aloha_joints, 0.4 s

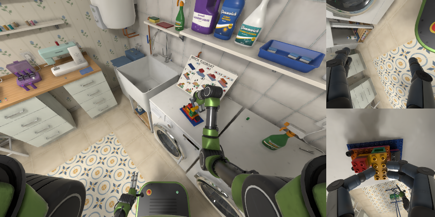R joints 5 22 104 21 -91 152, 616 -232 950, 1 -1 -100, -87 -49 0, 21, tips 0 -19 129, 12 19 131, -12 19 131. L joints -7 -34 73 -2 -33 8, 202 220 512, 72 0 -69, -69 0 -72, 126, tips 0 75 145, 12 -74 147, -12 -74 147. Torso joints 595. Base. Head 0 52. Camera 108 0 1595, 62 0 -78, 0 -100 0
[-0.121, -0.593, 1.283, -0.027, -0.584, 0.142, 1.00, 0.000, 0.075, 0.145, 0.012, -0.074, 0.147, -0.012, -0.074, 0.147, 0.094, 0.380, 1.818, 0.369, -1.585, 2.660, 0.17, 0.000, -0.019, 0.129, 0.012, 0.019, 0.131, -0.012, 0.019, 0.131, 0.595, 0.000, 0.000, 0.000, 0.001, 0.899]

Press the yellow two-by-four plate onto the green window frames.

[-0.121, -0.594, 1.283, -0.027, -0.584, 0.142, 1.00, 0.000, 0.075, 0.145, 0.012, -0.074, 0.147, -0.012, -0.074, 0.147, 0.091, 0.379, 1.809, 0.367, -1.585, 2.661, 0.05, 0.000, -0.014, 0.126, 0.012, 0.016, 0.130, -0.012, 0.015, 0.129, 0.595, 0.000, 0.000, 0.000, 0.002, 0.899]
